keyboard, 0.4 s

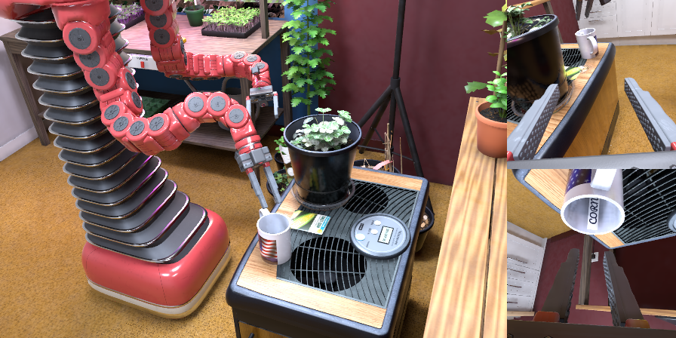R -16 762 985, 31 72 -63, 90 0 44, 30. L -30 761 1451, 0 23 -97, -99 10 3, 80. Camera 1499, -4 56 83, 100 8 0

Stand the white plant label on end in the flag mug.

R> a2 r10 w4 z50
